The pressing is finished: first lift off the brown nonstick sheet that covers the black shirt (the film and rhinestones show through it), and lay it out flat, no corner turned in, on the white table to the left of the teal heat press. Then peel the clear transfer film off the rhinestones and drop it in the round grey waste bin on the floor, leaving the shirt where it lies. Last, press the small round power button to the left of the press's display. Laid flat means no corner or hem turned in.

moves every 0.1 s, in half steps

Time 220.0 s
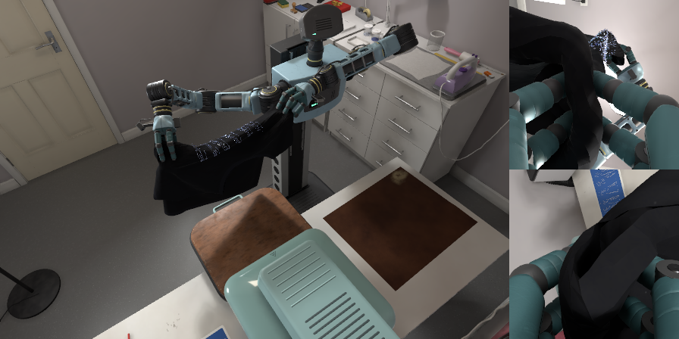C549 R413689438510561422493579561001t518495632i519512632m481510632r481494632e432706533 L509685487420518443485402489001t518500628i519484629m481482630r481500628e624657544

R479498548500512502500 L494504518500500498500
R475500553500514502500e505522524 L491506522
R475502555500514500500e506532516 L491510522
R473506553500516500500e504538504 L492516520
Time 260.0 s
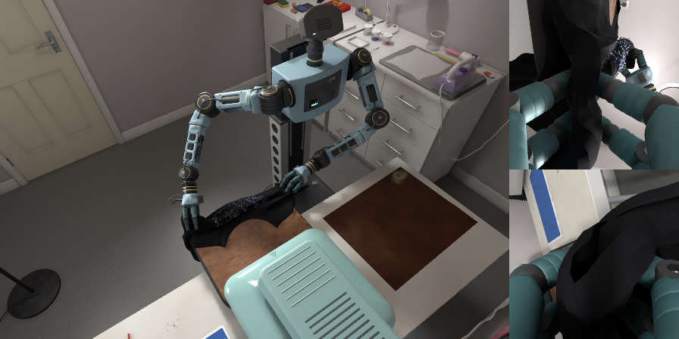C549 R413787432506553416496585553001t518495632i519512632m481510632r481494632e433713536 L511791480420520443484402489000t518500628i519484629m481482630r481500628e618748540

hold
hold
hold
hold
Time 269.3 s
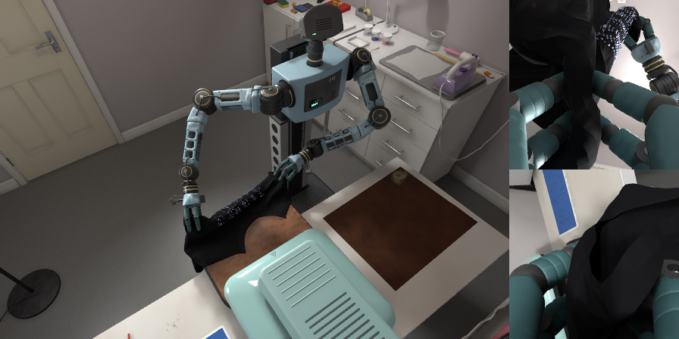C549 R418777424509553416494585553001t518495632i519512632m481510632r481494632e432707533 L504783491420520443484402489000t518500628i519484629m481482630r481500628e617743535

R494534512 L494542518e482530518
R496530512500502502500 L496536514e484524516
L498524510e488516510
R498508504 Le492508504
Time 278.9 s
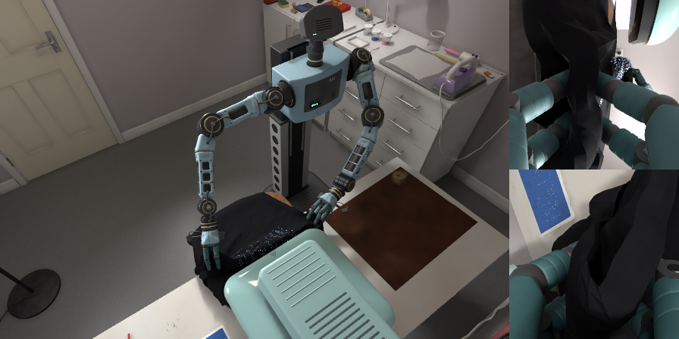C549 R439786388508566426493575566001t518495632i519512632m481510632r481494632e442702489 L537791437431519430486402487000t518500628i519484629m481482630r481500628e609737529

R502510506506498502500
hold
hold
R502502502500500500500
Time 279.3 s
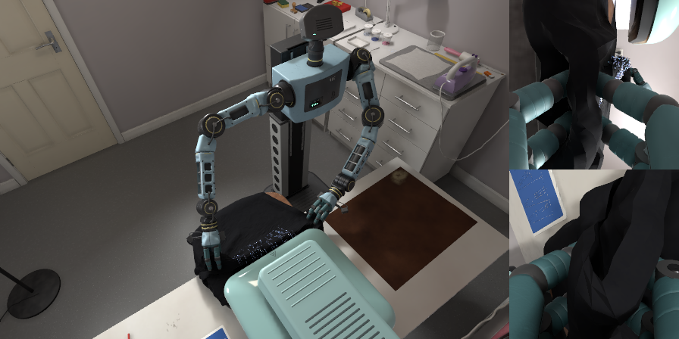C549 R440788389508569428492572569001t518495632i519512632m481510632r481494632e442702488 L537791437431519430486402487000t518500628i519484629m481482630r481500628e609737529

hold
hold
hold
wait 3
R500504506 L500498504
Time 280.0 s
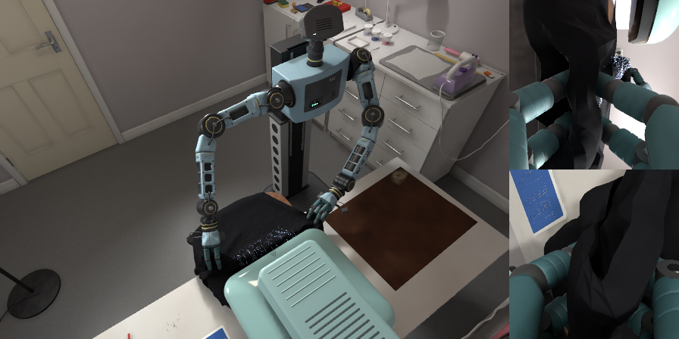C549 R440788389508569428493572569001t518495632i519512632m481510632r481494632e442702488 L537791437431519430486402487000t518500628i519484629m481482630r481500628e609737529

R500506510 L498498506
R498506514502498500500 L496498510500502500500
R496504520 L494498514
R491502524 L492498520
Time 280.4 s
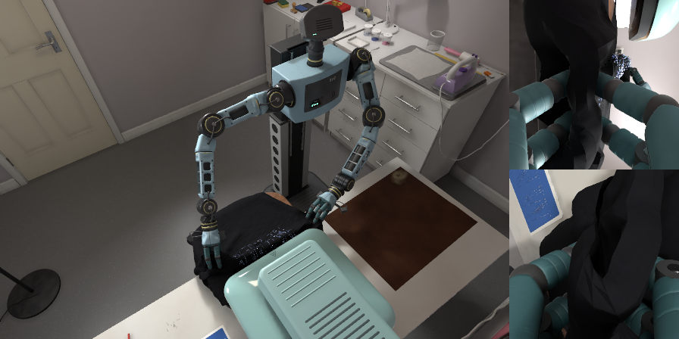C549 R440789391508570429492572569001t518495632i519512632m481510632r481494632e442702489 L536791438431519431486402487000t518500628i519484629m481482630r481500628e610737530

R489500526 L489498524500502500500
R485500530 L485498528500504500500
R483500530 L485498528
R485502528 L485498528e512516512
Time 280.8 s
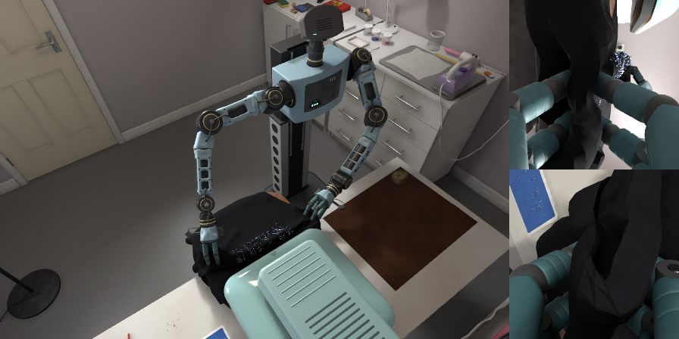C549 R437789395508570429492572569001t518495632i519512632m481510632r481494632e440701492 L534791442430520432486402487000t518500628i519484629m481482630r481500628e612738531

R487500524 L485498526500502500500e508516512
R492500518 Le504512508
L496498510
hold
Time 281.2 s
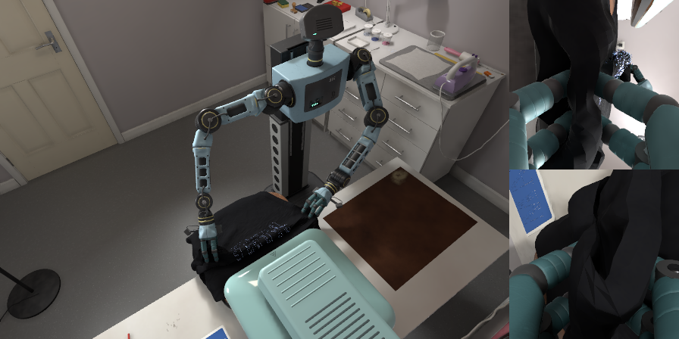C549 R436789397508570429492572569001t518495632i519512632m481510632r481494632e439701494 L532791445429520432486402487000t518500628i519484629m481482630r481500628e614741532

L500498504
hold
hold
hold
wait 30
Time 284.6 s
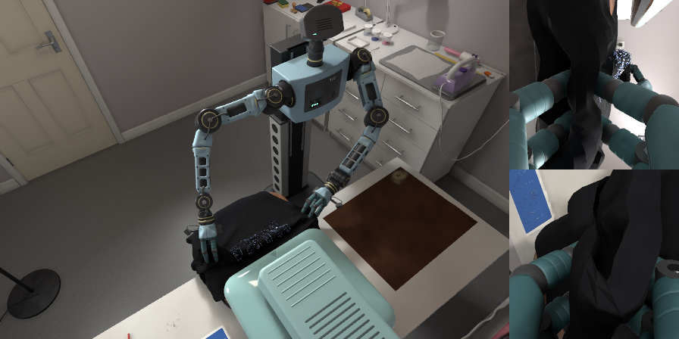C549 R436789397508570429492572569001t518495632i519512632m481510632r481494632e439701494 L532791445429520432486402487000t518500628i519484629m481482630r481500628e614741533

R502496500500502500500 L504498498498502502500
R506492494 L506500494
R510490488 L510498486
R514492482 L512498480500498500500
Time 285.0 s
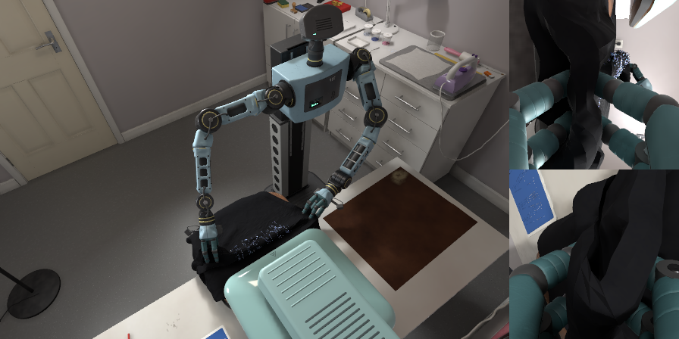C549 R437788396508570429493572569001t518495632i519512632m481510632r481494632e439700494 L533791443428518433487402487000t518500628i519484629m481482630r481500628e612740531

R517496476 L517498476500496500500
R521498474 L519498474500494500500
R519500478 L517498478
R512502484 L512498484500496500500
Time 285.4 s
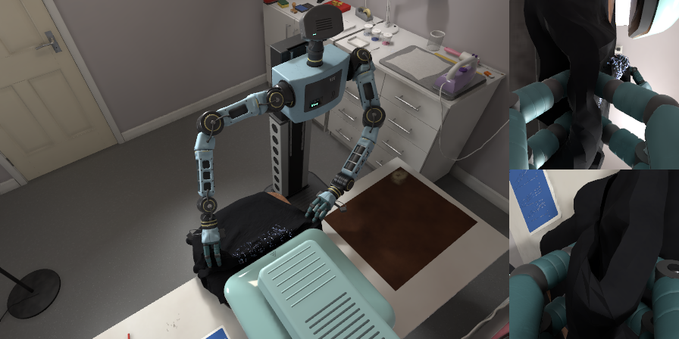C549 R440788392508570429492572569001t518495632i519512632m481510632r481494632e441700490 L536791439430518431487402487000t518500628i519484629m481482630r481500628e610738530

R508508492
R504512496
R502510500 L502498502
hold
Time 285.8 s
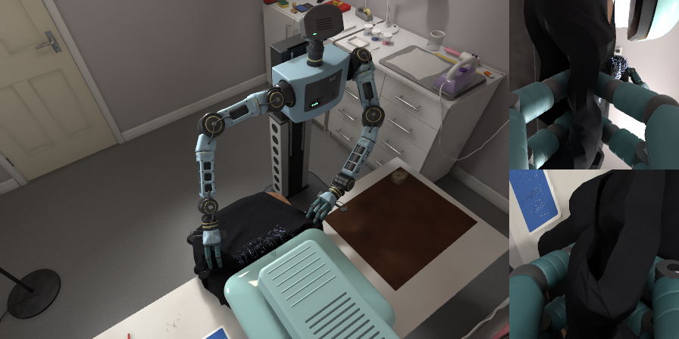C549 R440789391508570429493572569001t518495632i519512632m481510632r481494632e442702489 L536790438431518430487402487000t518500628i519484629m481482630r481500628e609738530

hold
R502508500500500500500
hold
hold
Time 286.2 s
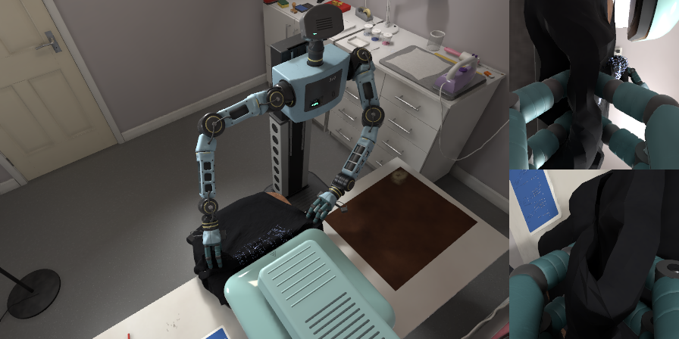C549 R440789391508569428493572569001t518495632i519512632m481510632r481494632e442702489 L536790438431518430487402487000t518500628i519484629m481482630r481500628e609738530

hold
hold
L500500500
L500500498
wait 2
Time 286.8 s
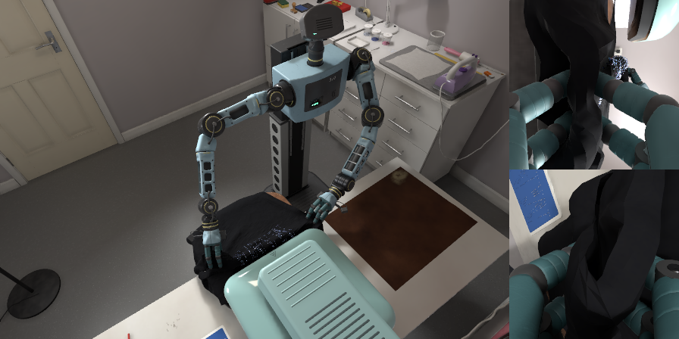C549 R440789391508569428493572569001t518495632i519512632m481510632r481494632e442702489 L536791438431519430487402487000t518500628i519484629m481482630r481500628e608738530

L498500500
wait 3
R498506504 L498498506
R496506510 L494498510
R492506516 L492500514500502500500
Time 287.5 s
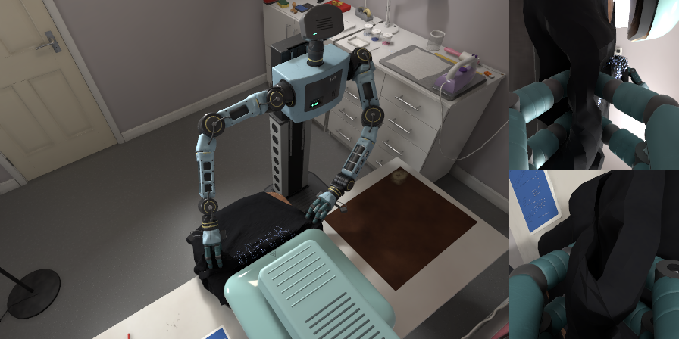C549 R440789391508569428493572569001t518495632i519512632m481510632r481494632e442702489 L536791438431519430487402487000t518500628i519484629m481482630r481500628e609738530

R489506522 L490498518
R485506526 L487498522
R483506528 L487498524500502500500
R483506528 L487500524
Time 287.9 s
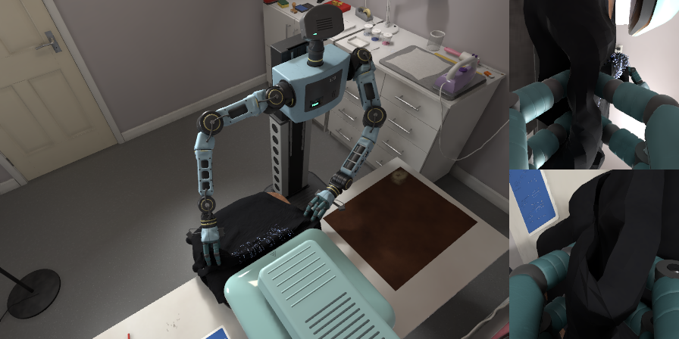C549 R438789394508569428493572569001t518495632i519512632m481510632r481494632e440702492 L534791441430519431487402487000t518500628i519484629m481482630r481500628e611739531

R485506526 L487498522500504500500
R485506524 L490498520
R490508520502498500500 L492498516
R492508516
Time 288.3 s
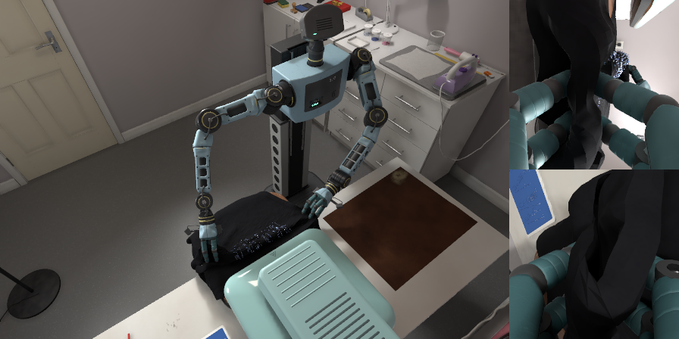C549 R436789398508569428493572569001t518495632i519512632m481510632r481494632e439701495 L532791444429519432486402487000t518500628i519484629m481482630r481500628e613740532

hold
hold
hold
hold
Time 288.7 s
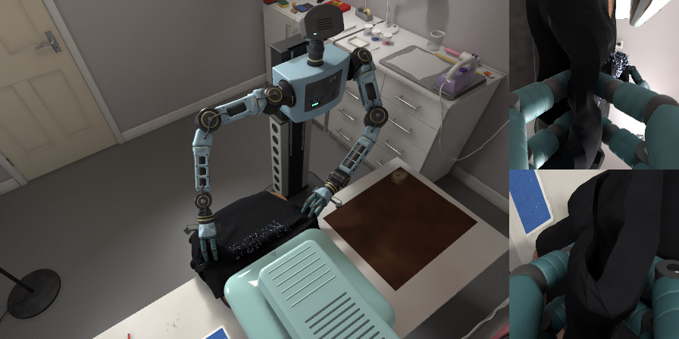C549 R435789398508569428492572569001t518495632i519512632m481510632r481494632e438701495 L532791445429519432487402487000t518500628i519484629m481482630r481500628e613740532

hold
hold
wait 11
R500498500 L502500498
R502492496 L504500496500500498500
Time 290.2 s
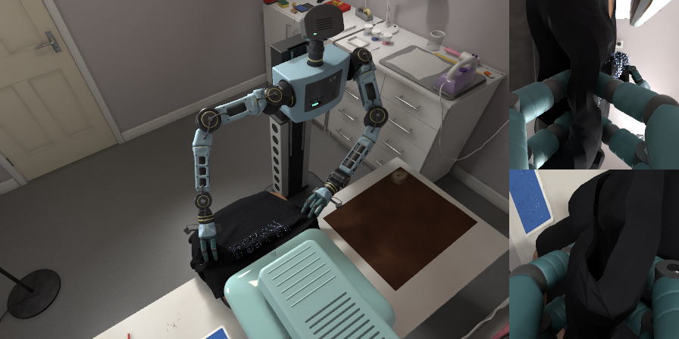C549 R435789398508569429492572569001t518495632i519512632m481510632r481494632e438701495 L532791444429519433486402487000t518500628i519484629m481482630r481500628e613740532

R506490488 L508500490
R512490482500502500500 L512498484
R519492474 L519498476500498500500
R523494469 L521498472500496500500
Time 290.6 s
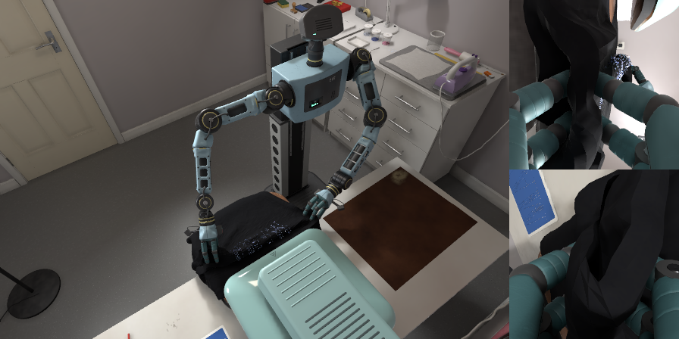C549 R437788395508570429493572569001t518495632i519512632m481510632r481494632e440700493 L534791441429519432486402487000t518500628i519484629m481482630r481500628e612739531

R523498469 L519498472
R519500472500500500500 L517498476500494500500
R514504482 L510498484
R508508490t500525484m500465476r500535475 L508498492
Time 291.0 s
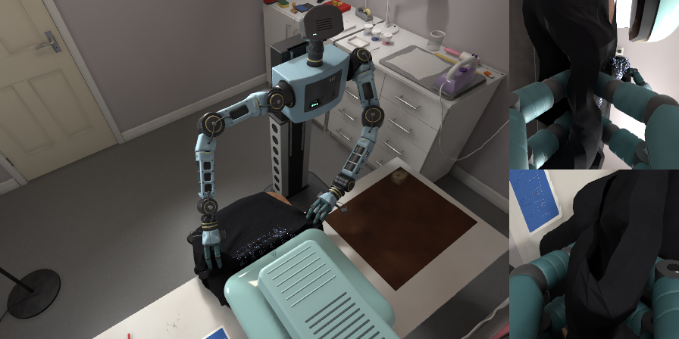C549 R440789390508570429493571570001t518495632i519512632m481510632r481494632e442701489 L536791437431519431486402486000t518500628i519484629m481482630r481500628e609737529

Rt500518489i500471484m500472483r500526483
R502500498t500505495i500485493m500487493r500510493
R502496498t500490499i500503499m500505499r500492499 L500500502
R502494498t500494499i500500499m500502499r500496499
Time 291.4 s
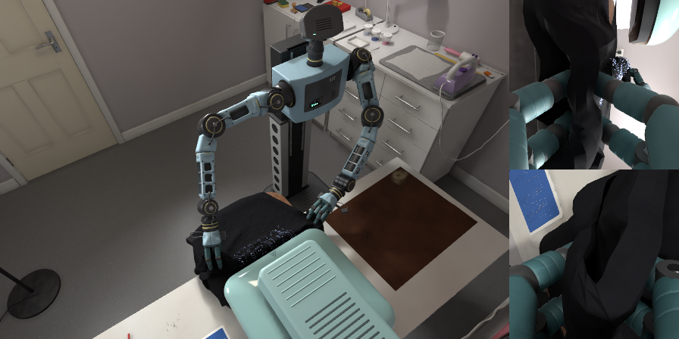C549 R440789390508570429493572569003t518492631i519511631m481510632r481491631e443701488 L537791437431519430486402486000t518500628i519484629m481482630r481500628e608737529

R502494498t500487500i500509500m500511499r500488499
R502492498t500493500i500506500m500509500r500492500
R500492500t500492500i500509500m500514499r500491500
R500492502t500495500m500512500r500494500
